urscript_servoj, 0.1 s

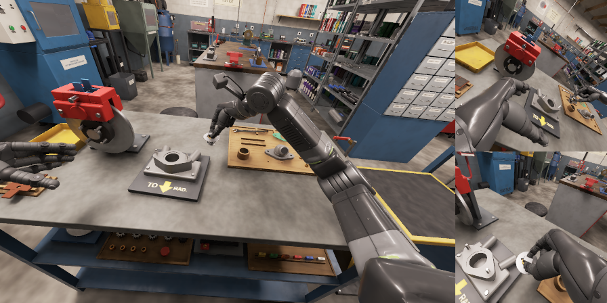R joints 79 46 -38 103 60 -86 59, 605 -215 147, 10 40 -91, 98 -19 2, 1, tips 15 36 124, 16 59 126, 7 45 63, -10 42 56, -22 42 51. L joints 52 33 -5 114 76 -78 67, 533 135 184, -4 -93 -37, -100 1 9, 96, tips 15 12 123, 21 -106 124, 4 -106 125, -13 -107 122, -28 -104 102. Torso joints 150. Base. Head -26 28. Camera 186 -40 437, 68 -38 -62, -42 -90 9
servoj([1.3874, 0.8009, -0.6682, 1.7968, 1.0417, -1.5058, 1.0360]) # right
rq_move(252) # right
set_thumb([0.015, 0.036, 0.124]) # right
set_index([0.016, 0.059, 0.126]) # right
set_middle([0.007, 0.045, 0.063]) # right
set_ring([-0.010, 0.042, 0.056]) # right
set_little([-0.022, 0.042, 0.051]) # right
servoj([0.9010, 0.5685, -0.0812, 1.9920, 1.3208, -1.3536, 1.1645]) # left
rq_move(0) # left
set_thumb([0.015, 0.012, 0.123]) # left
set_index([0.021, -0.106, 0.124]) # left
set_middle([0.004, -0.106, 0.125]) # left
set_ring([-0.013, -0.107, 0.122]) # left
set_little([-0.028, -0.104, 0.102]) # left
set_torso([0.150])
set_base([0.000, 0.000, 0.0000])
set_head([-0.4489, 0.4803])

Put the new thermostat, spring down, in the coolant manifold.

servoj([1.4739, 0.6661, -0.7701, 1.8389, 0.8931, -1.6258, 1.2836]) # right
rq_move(254) # right
set_thumb([0.017, 0.052, 0.118]) # right
set_index([0.019, 0.041, 0.119]) # right
set_ring([-0.011, 0.042, 0.057]) # right
set_little([-0.022, 0.042, 0.050]) # right
servoj([0.8982, 0.5683, -0.0807, 1.9919, 1.3207, -1.3525, 1.1628]) # left
set_base([0.000, 0.000, 0.0001])
